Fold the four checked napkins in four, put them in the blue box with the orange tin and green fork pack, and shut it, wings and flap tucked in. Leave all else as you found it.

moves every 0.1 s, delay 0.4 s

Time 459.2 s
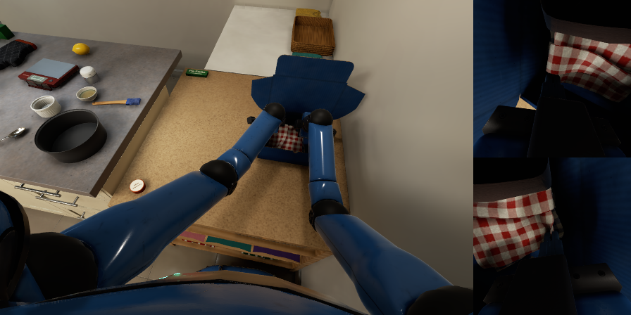C556 R571671408501582557517443581002e562631295 L543671413516582554483556419002e490612315 E507556

hold
hold
hold
R500500500500500500514 L499500500500499500514
hold
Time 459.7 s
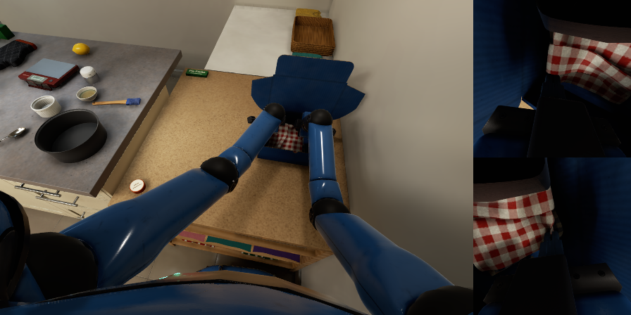C556 R572671408501582558517443580002e563631295 L544671414517582555482557420002e490611315 E507556

hold
hold
hold
hold
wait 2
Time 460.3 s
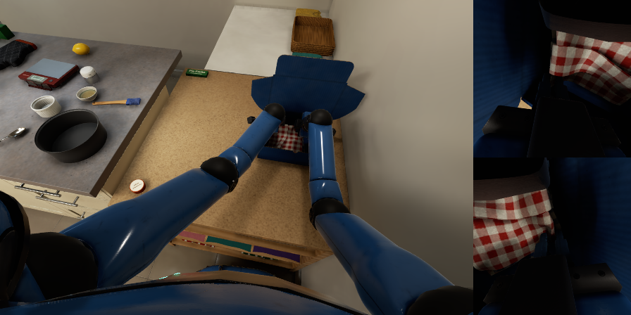C556 R572671408501582558517443580016e563631295 L543671414516582555483557420016e490611315 E507556

hold
R500498502 L501498503501501499500
R501496505501500500500 L502496506
R501492506 L501492506
R501489504 L501487505
R501483502498501500500 L501483502498500500500
R500479499496501500500 L500480499496500500500
R499479495495500500500 L499478496495500501500
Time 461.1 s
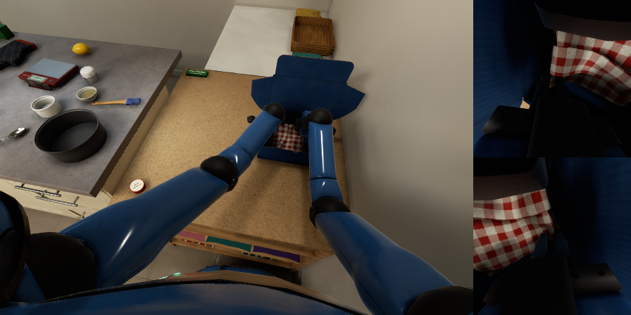C556 R572670410501581559517442580016e563630297 L544670415517581555483558420016e491609317 E507556

R498480492494500500500 L498479492495500501500
R498480489494500501500 L498481489495500500500
R497482487495500501500 L497483486494500501500
R497484486495500501500 L497484486495500501500
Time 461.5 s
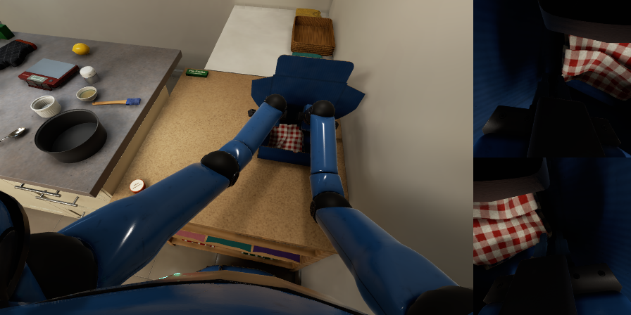C556 R572663410501583555518445582016e563627300 L544663416517584552483555418016e491607318 E507556

R497486485495500500500 L497486485496500501500
R497487484496500500500 L497487484496500501500
R497488483497499501500 L497487484497500500500
R497489482497499501500 L496489482497500500500
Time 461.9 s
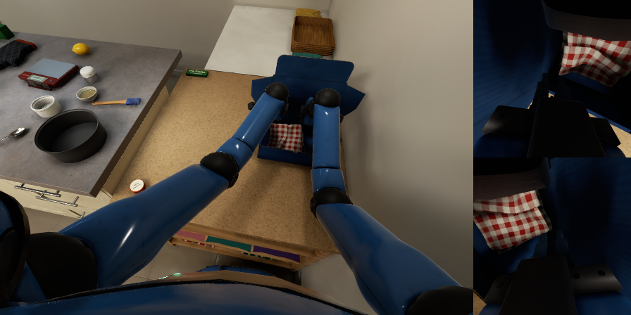C556 R571654405500587548518452586016e563626301 L543654411516588545482548414016e490610317 E507556

R496490481497500500500 L496491480497500501500
R496492482 L497492481497500501500
R497494484498500500500 L497494483
R498496488 L498496488498500500500
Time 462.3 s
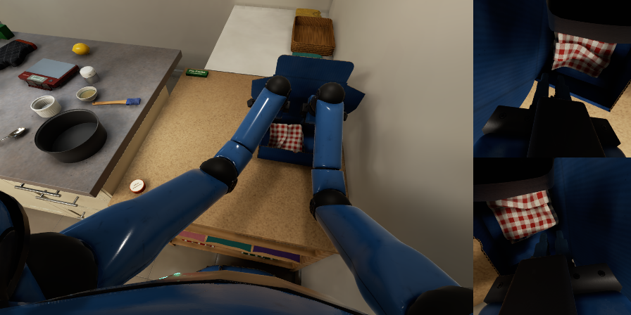C556 R570649398499590543518457589016e563628299 L541649404516590541482543412016e489614314 E507556

R498498492 L499498492
R499499496499500500500
hold
hold
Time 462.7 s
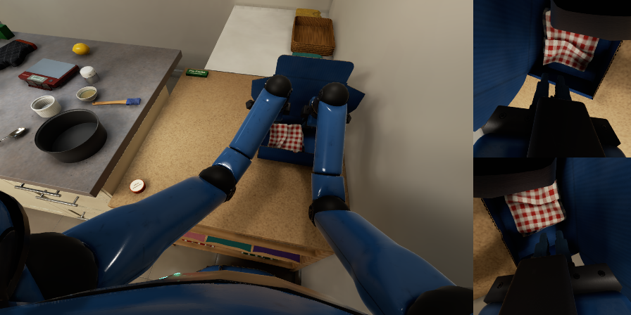C556 R568645391499591541518460590016e562630296 L540645396515591538481540410016e489617311 E507556

hold
hold
R500497499 L499496499
R500492499e500493501 L500491499e500494500
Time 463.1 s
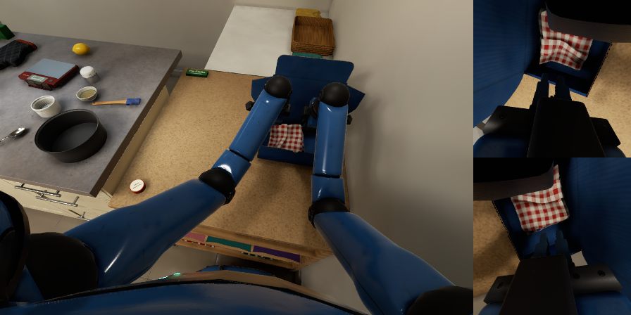C556 R568645389499592540518461590016e562630296 L540645395515592537481539410016e489618310 E507556

R500486500e500486500 L500486500e500486500
R500480500e500480500 L500481500e500481500
R499476499e500479501 L500477499e500479500
R499474499e500478502 L500474499e501478501
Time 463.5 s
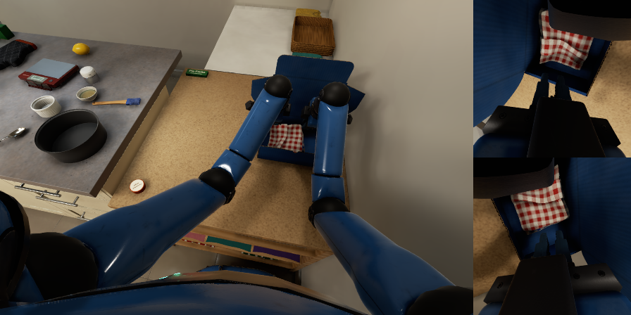C556 R568644389499592540518461590016e562630296 L540644394515592537481539410016e489618310 E507556

R500476500e500478502 L500475500e501478501
R500479500e501479501 L500478500e500479500
R500480500e500479500 L500480500e500480500
R500479500e500479500 L500480500e500480500
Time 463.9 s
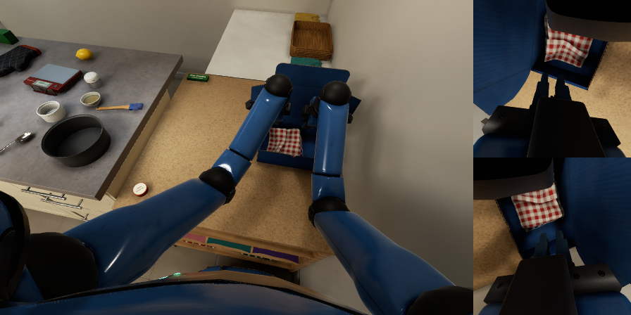C556 R568643389499592540518461590016e562630297 L540643394515592537481539410016e489617311 E507556

R500478500e500479501 L499479500e500480500
R500480499e500480500 L499480500e500481500
R500480499e500480500 L500480499e500481500
R500481500e500480500 L500481499e500481499
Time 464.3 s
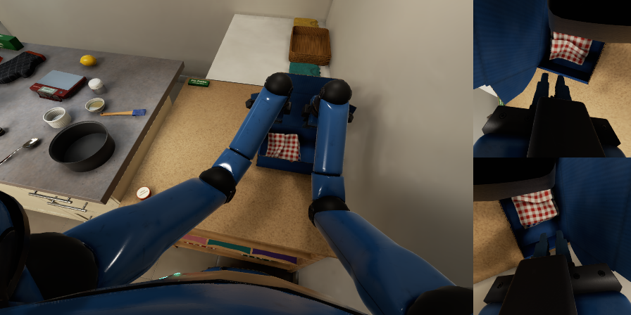C556 R568643389499592540518461590016e562630297 L540643394515592537481539410016e489617311 E507556

R500480500e500480500 L500480500e500480500
R500480500e500480500 L500480500e500480500
R500480500e500480500 L500480500e500480500
R500481500e500480500 L500481499e500480500
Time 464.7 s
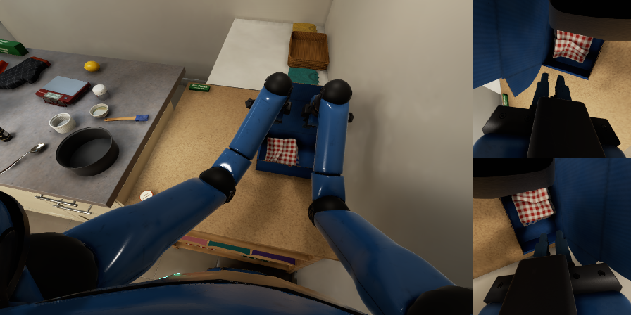C556 R568643389499592540518461590016e562630297 L540643394515592537481539410016e489617311 E507556

R500479499e500480500 L500479499e500480500
R500479499e500480500 L500479500e500480500
R500482500e500481499 L500482500e500481500
R500486500e500482498 L500486500e499482499
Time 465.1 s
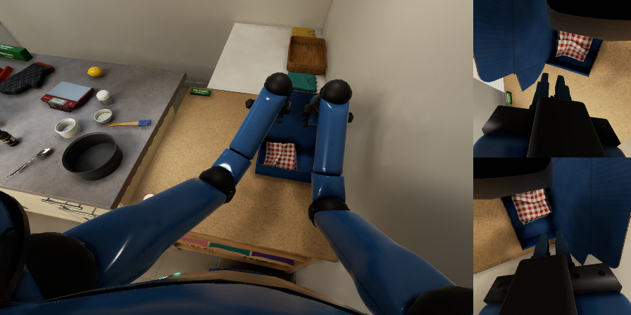C556 R568643389499592540518461590016e562630297 L540643394515592537481539410016e489617311 E507556

R499492500e500488498 L500492500e499488499
R499497500
hold
L500498500
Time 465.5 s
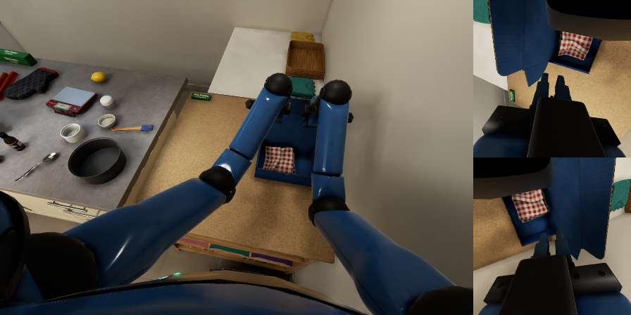C556 R568644389499592540518461590016e562630297 L540644395515592537481539410016e489617311 E507556

L500498500
hold
R500499498500501501500 L499499498500499500500
R499500495500502501500 L495500495500497499500
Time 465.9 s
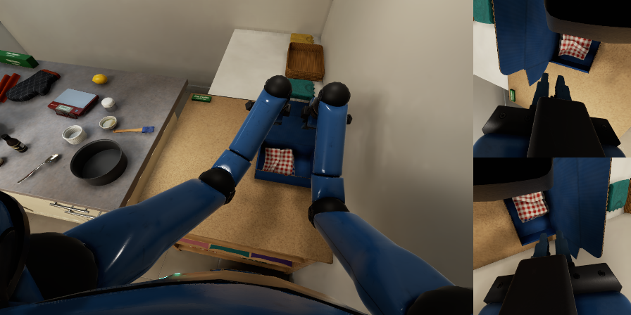C556 R568645389499592540518461590016e562630296 L540645394515592537481539410016e489618311 E507556

R498501491500504501504 L491502491499495499503
R496503485499507502500 L485503486499492498500
R494504480499509503508 L479504481499489497505
R493505476499511503500 L475506476498486497500
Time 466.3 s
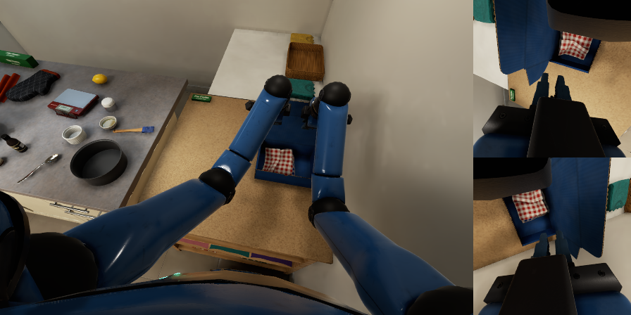C556 R568645388499592540520461590016e562631296 L539644394515592537483539410016e488619310 E507556

R492506474499512504504 L473507474497484497507
R492507473499512504500 L473507474497484496500
R493507474499512504504 L473508474497484496500
R494508474498512504500 L474509475497484497500
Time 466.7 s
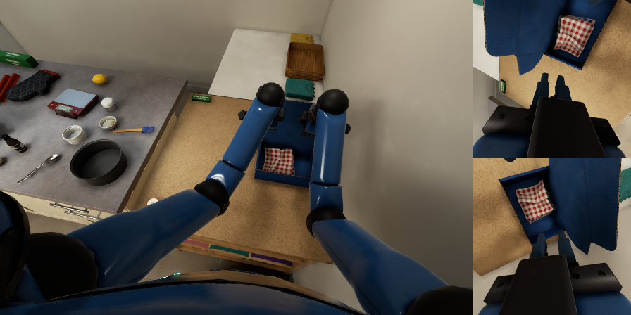C556 R565647380501592539533463587024e560635289 L530647386512592537500538407021e483627303 E507556

R494509474498513504504 L474509475498484497505
R494509474499513504500 L475509475498484497500
R494509474499512504504 L475509475497484497500
R494509474498512504500 L475509475497484496500
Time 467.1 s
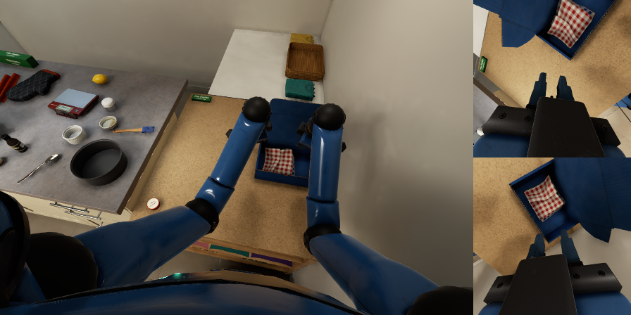C556 R562650368502593537551467579032e558640280 L518650374509593536525533409023e476635295 E507556

R494509474498513504505 L476510476497484496500
R494510474498514504500 L477510476497484497500
R495510474497515505505 L478510476496485497503
R496511475497515505500 L478511476496485497500
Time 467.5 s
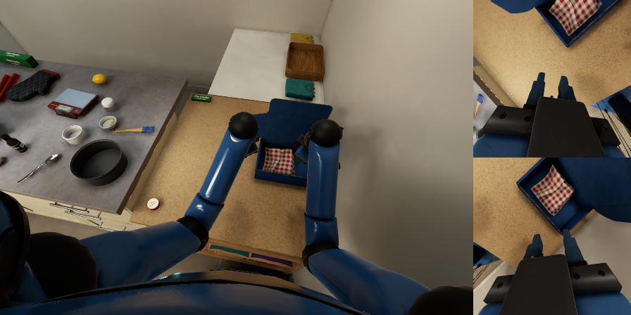C556 R560654357504594535568472568040e557645271 L507654363505594535549528417028e469642285 E507556

R495511475497515504505 L478512476496484496500
R495512474497516504500 L478512476496484496500
R495512474497516505505 L478512476496485497503
R495512475497515505500 L479513476496485497503
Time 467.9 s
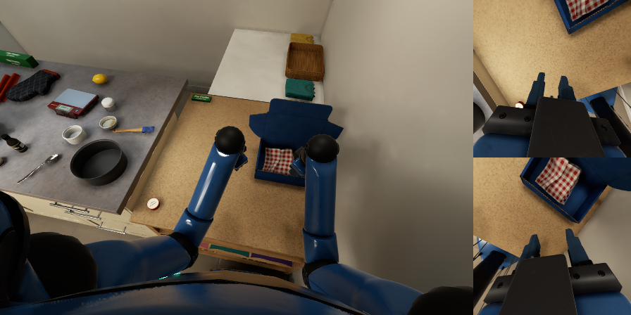C556 R557659345504595531583479551050e556647261 L497659352502595531568521430028e463646276 E507556

R495513475497515504505 L480513477496484496503
R495514475497515504500 L480513477496484496500
R495514475497515505505 L480514477496485497500
R496513475497516505500 L481514477496485497500
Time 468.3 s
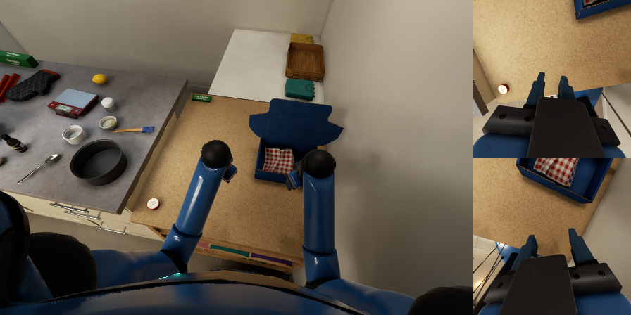C556 R555664334505597525594487530060e556649251 L487665342501597526584513448031e456649265 E507556

R496513475497515504504 L482513478496485497500
R496513478497513504500 L484512480496486497500
R497511482497511504500 L487511484497489497500
R498507488498508502500 L491508489498492498500
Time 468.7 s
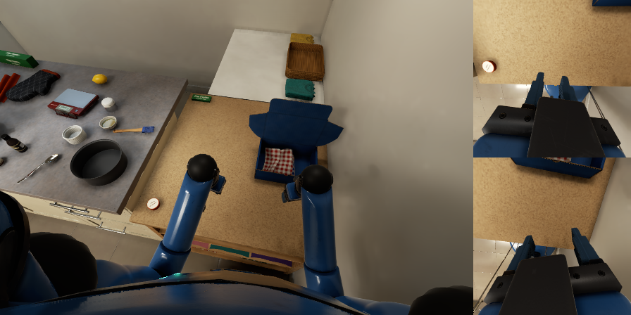C556 R553670323504598520600495507070e557650240 L479671331501598520595505469031e450650254 E507556

R499505493499505501500 L495505494499495499500
L498502497
hold
hold
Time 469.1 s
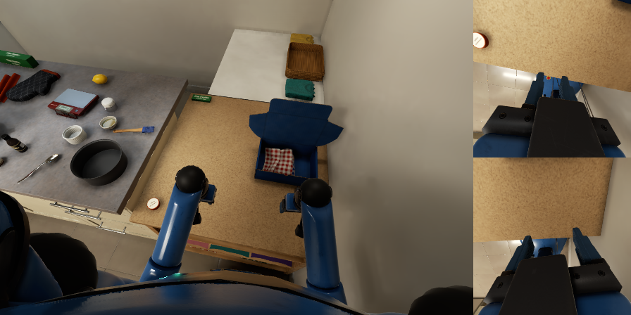C556 R552675315502599516599500490074e558649233 L473675325502599516599500486031e447649246 E507556

hold
E504499
E520494
E547486
E580477
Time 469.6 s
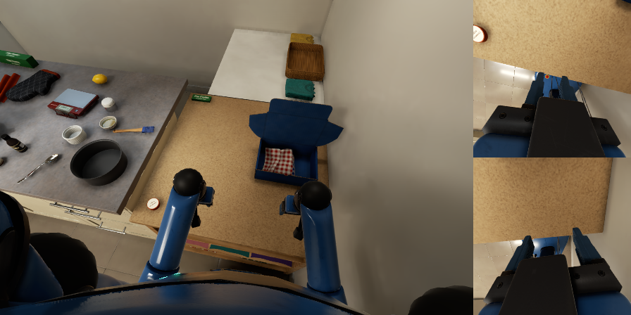C556 R552676314502599516599500488074e558649232 L472676323502599516599500488031e447649245 E507556

E610468
E632461
E644458
E646457
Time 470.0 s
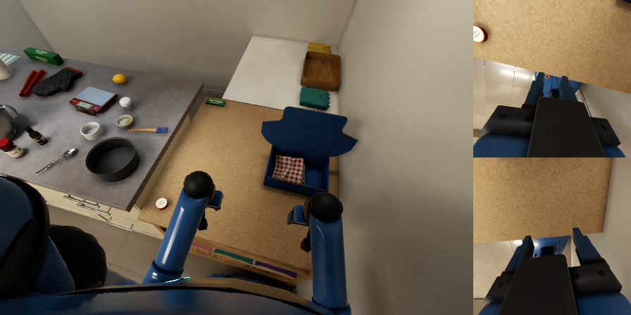C553 R564677304504599515596500472074e556650221 L488677326505599515596500471031e449650253 E517553

E636460
E615467
E585476
E550486
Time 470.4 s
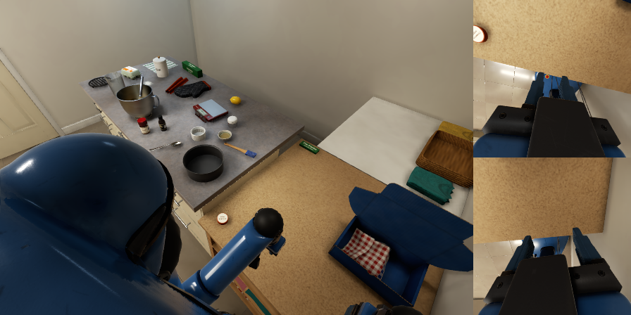C543 R593680252512599510562500422074e540653189 L543680315513599510562500422031e470653276 E551543

hold
R499500500
hold
hold
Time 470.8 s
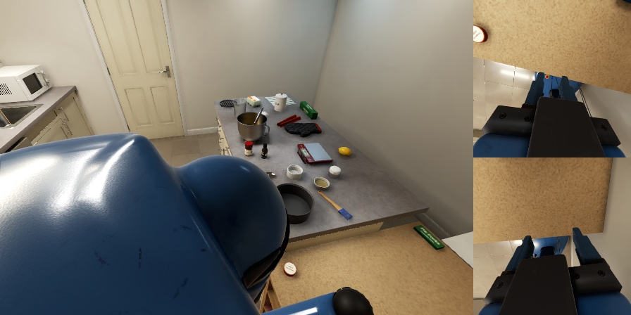C536 R594682211515599504524500403074e519656176 L575683288516599504524500403031e492656284 E576536

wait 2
E498500
E486500
E462502
E431504
E401506
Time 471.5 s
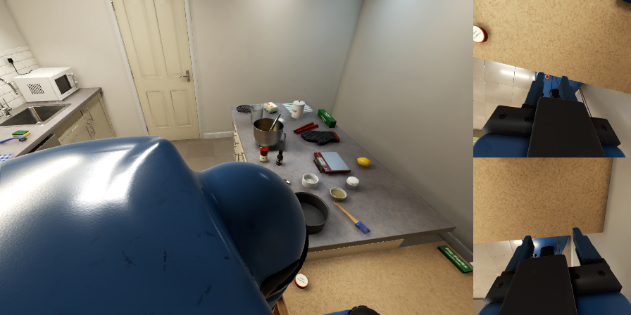C535 R593683208515599504522500402074e518656175 L576683286516599503521500402031e493656284 E577536

E375507
E357508
E347508
E347508
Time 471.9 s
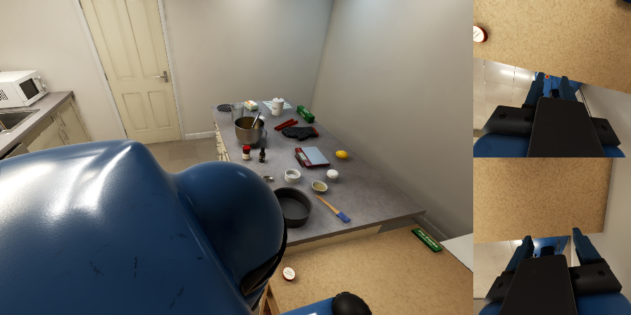C536 R595682226514599506540500408074e527656179 L564683299515599506539500408031e483656281 E566536

E355508
E373507
E399506
E430504
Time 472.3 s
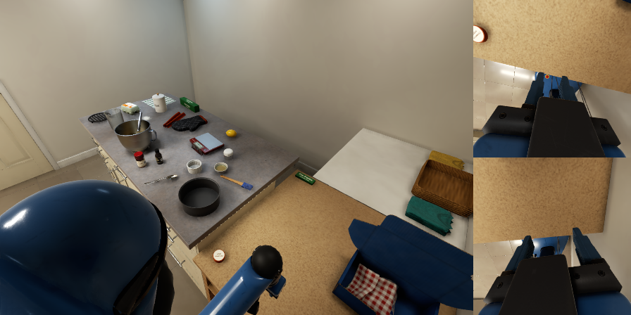C538 R579682282508599514586500449074e552655204 L511682323508599514586500448031e456655261 E531538

hold
hold
hold
hold
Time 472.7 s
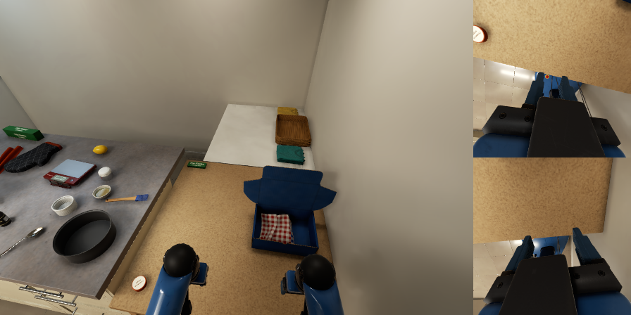C540 R541681315500599516600500501074e557655234 L461681314500599516600500500031e446655233 E500540

hold
hold
hold
hold
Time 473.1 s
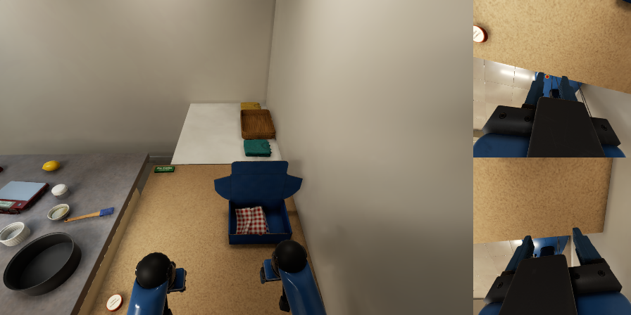C540 R533681318498599516600500510074e557654239 L454681311499599516600500509031e446654228 E494540

B497504500
B493510500
B489516500
B486520500
B483525500
B480530499
B478533499
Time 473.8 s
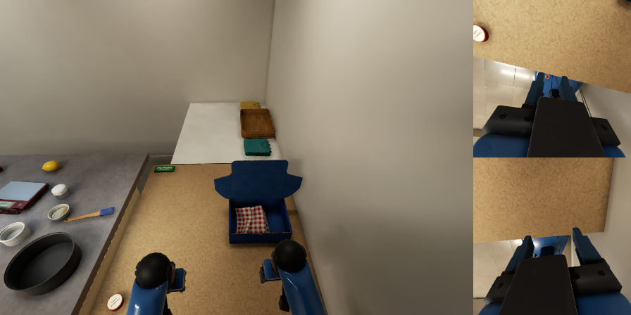C540 R533681317498599515600501510074e554654237 L453681310498599516600500509031e443654226 E494540

B476535500
B474537500
B473539499
B473540499
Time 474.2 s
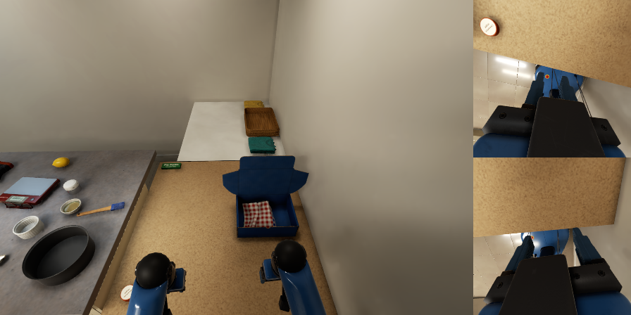C540 R533681318498599516600500510074e555654237 L454681310499599516600500509031e444654227 E494540

B473540500
B473539500
B475537500
B477535500
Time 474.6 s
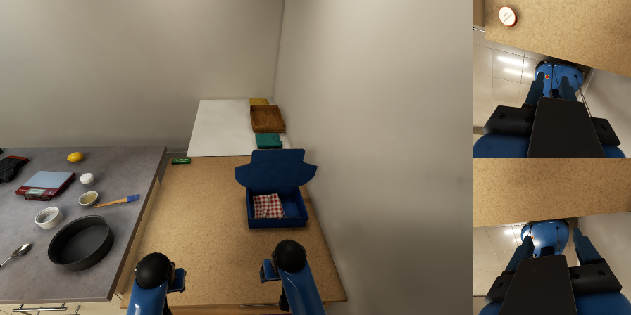C540 R533681318498599516600500510074e554654237 L454681310499599516600500509031e443654226 E494540

B479531499
B481527499
B484523500
B488518500
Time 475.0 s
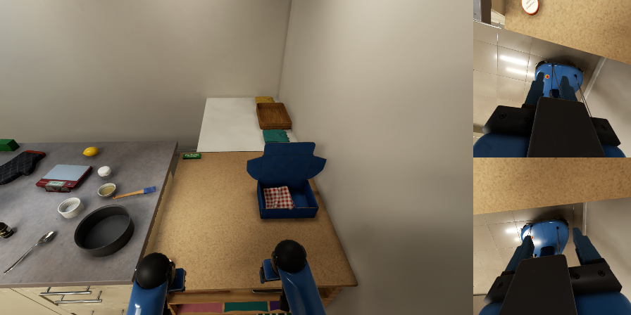C540 R533681318498599516600500510074e556654238 L454681311499599516600500509031e445654227 E494540

B492513500
B495508500
B498503501
B500503505
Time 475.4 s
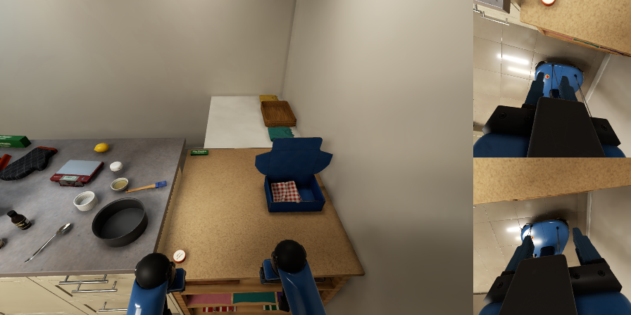C540 R533681318498599516600500510074e557654239 L454681311499599516600500509031e446654228 E494540

B501507512
B500513518
B499517525
B499522532
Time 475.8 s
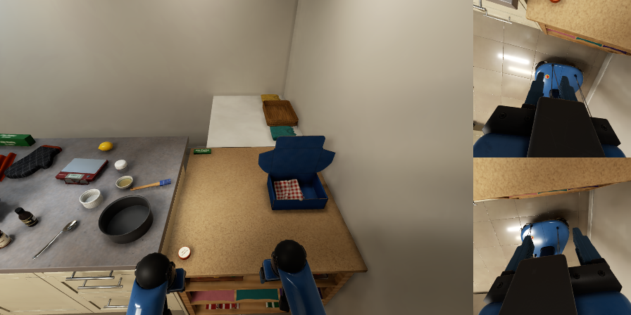C540 R533681318498599516600500510074e557654239 L454681311499599516600500509031e446654228 E494540

B499526538
B499530544
B499533550
B498537555
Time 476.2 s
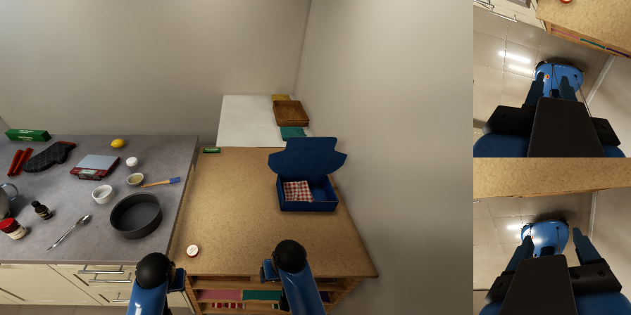C540 R533681318498599516600500510074e554654239 L453681310498599516600500509031e443654227 E494540

B497540560
B497543564
B497546569
B497549573
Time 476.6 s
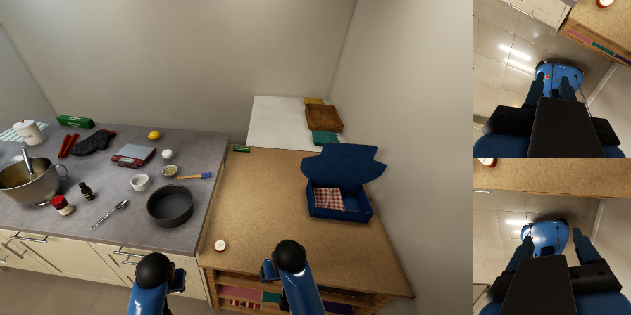C540 R533681318498599516600500510074e554654240 L453681310499599516600500509031e443654226 E494540

B497551575
B496552577
R500499499 B496553580
B496554582
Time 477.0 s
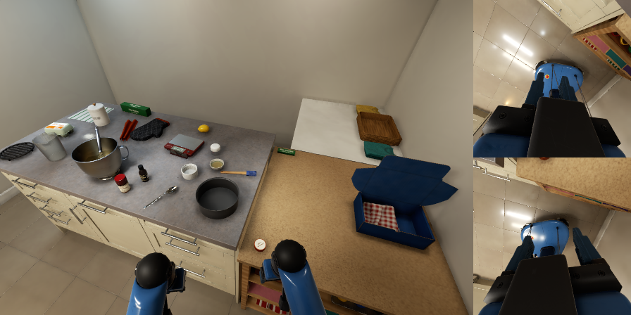C540 R533681318498599516600500510074e553654240 L454681310499599516600500509031e443654226 E494540

B496555582
B495555582
B496555582
B496554581
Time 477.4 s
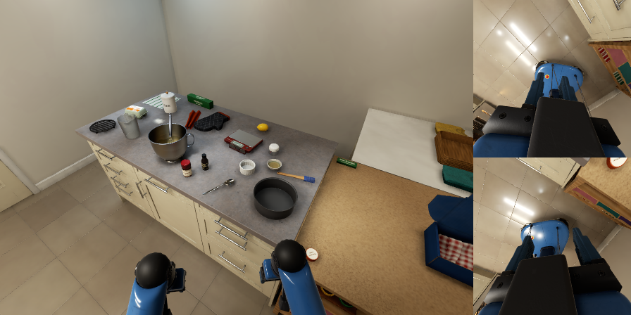C540 R533681318498599515600500510074e553654240 L454681310499599516600500509031e442654225 E494540

B496553580
B496552578
B497550575
B497548571
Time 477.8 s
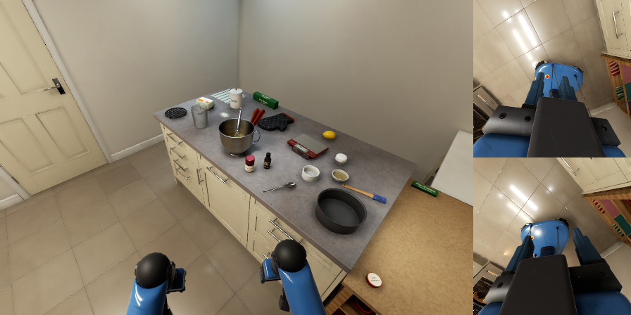C540 R533681318498599515600500510074e554654240 L454681310499599516600500509031e443654226 E494540

B497546568
B497543564
B498539559
B498536555
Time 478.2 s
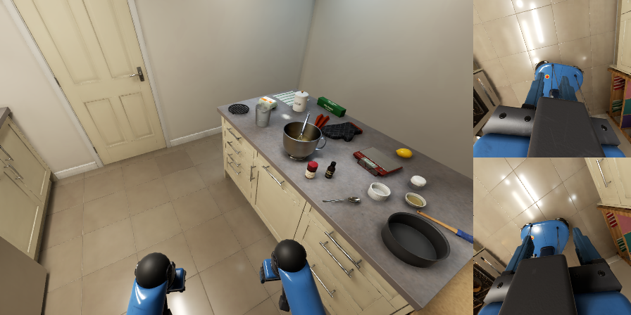C540 R533681318499599515600500510074e554654240 L454681310499599516600500509031e444654226 E494540

B499533549
B499529543
B499525537
B499521531
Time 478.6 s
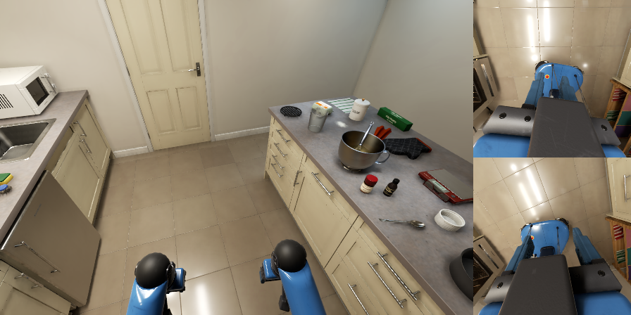C540 R534681318499599516600500510074e555654240 L454681310499599516600499509031e445654227 E494540

B500516525
B500512518
B500507511
hold
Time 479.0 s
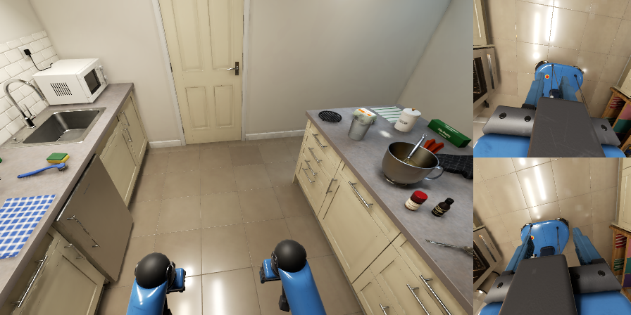C540 R534681318499599516600500510074e556654239 L454681310499599516600499509031e445654227 E494540

hold
hold
hold
hold
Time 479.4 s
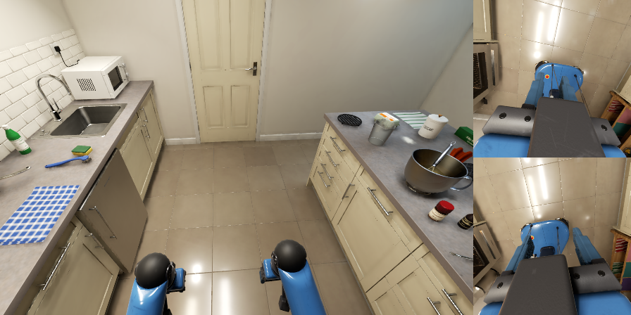C540 R534681318499599516600500510074e558654239 L454681311499599516600499509031e447654228 E494540

hold
hold
hold
B502500500
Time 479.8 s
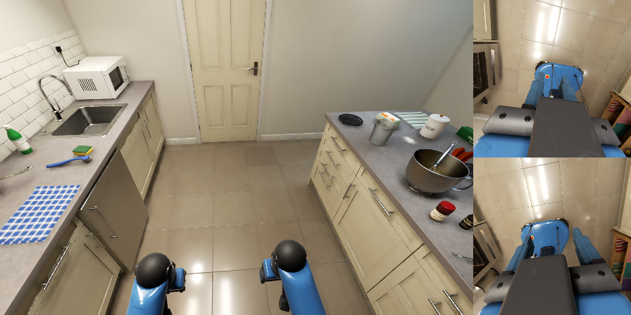C540 R533681318498599516600500510074e556654239 L453681311499599516600500509031e445654228 E494540

B503500500
B504500500
B505500500
B507500500
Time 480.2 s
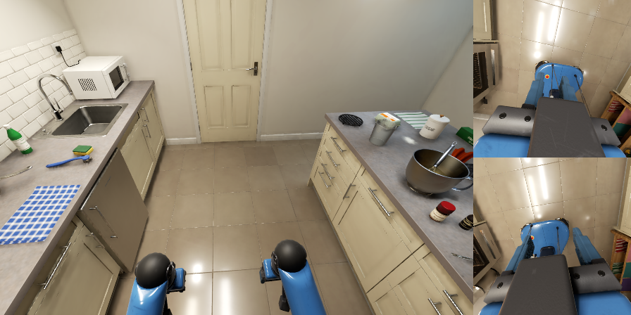C540 R533681318498599516600500510074e557654239 L454681311499599516600500509031e446654229 E494540

B508500500
B509500500
B510500500
B512500500
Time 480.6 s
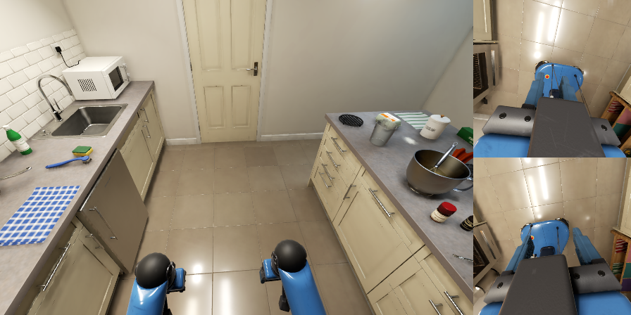C540 R533681318498599516600500510074e557654240 L454681311499599516600500509031e446654229 E494540

B513500500
B514500500
B515500500
B516500500
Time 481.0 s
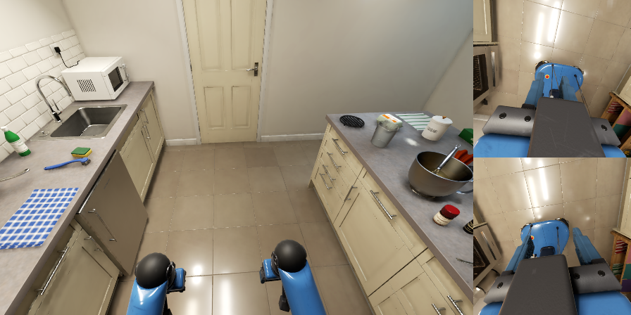C540 R533681318498599516600500510074e557654240 L454681311499599516600500509031e446654229 E494540

B517500500
B518500500
B519500500
B520500500
